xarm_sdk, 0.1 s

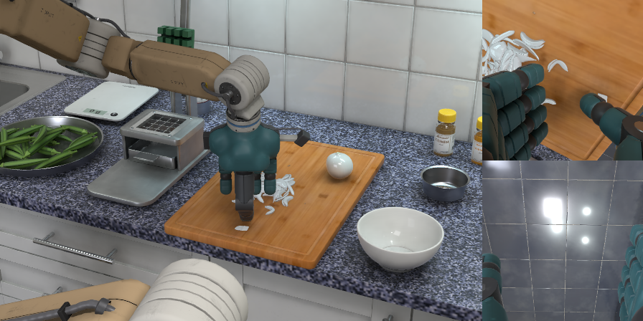R 662 -241 1107, 0 0 -100, 0 100 0, 156, tips 0 -96 181, 43 93 184, 14 93 184, -14 93 184, -43 93 184. L 331 570 971, -8 23 -97, 36 -90 -25, 43, tips 0 36 181, 43 -33 183, 14 -33 183, -14 -33 183, -43 -33 183. Camera 881 -605 1719, -38 80 -46, 91 42 -2
right.set_servo_cartesian([662.1, -240.8, 1107.5, -179.8, -0.1, -179.9])
right.set_gripper_position(850)
right.move_thumb(0.0, -95.8, 180.6)
right.move_index(42.7, 92.8, 183.7)
right.move_middle(14.2, 92.8, 183.7)
right.move_ring(-14.2, 92.8, 183.7)
right.move_little(-42.7, 92.8, 183.7)
left.set_servo_cartesian([330.5, 570.2, 971.4, -165.8, -0.5, 21.9])
left.set_gripper_position(235)
left.move_thumb(0.0, 36.3, 180.6)
left.move_index(42.7, -32.6, 183.3)
left.move_middle(14.2, -32.6, 183.3)
left.move_ring(-14.2, -32.6, 183.3)
left.move_little(-42.7, -32.6, 183.3)

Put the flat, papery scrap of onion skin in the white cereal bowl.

right.set_servo_cartesian([662.0, -240.9, 1107.5, -179.9, -0.1, -179.9])
left.set_servo_cartesian([331.5, 568.2, 979.1, -167.5, -1.4, 30.7])
left.set_gripper_position(142)
left.move_thumb(0.0, 27.8, 180.6)
left.move_index(42.7, -26.3, 183.3)
left.move_middle(14.2, -26.3, 183.3)
left.move_ring(-14.2, -26.3, 183.3)
left.move_little(-42.7, -26.3, 183.3)
